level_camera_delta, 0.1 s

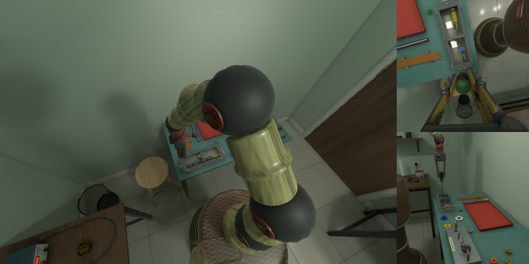R -92 773 376, 1 100 -1, 17 -1 -99, 31. Base. Camera 1741, 0 83 55, 100 0 0

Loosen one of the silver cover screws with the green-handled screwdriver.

R499500495501562500469 B500500500
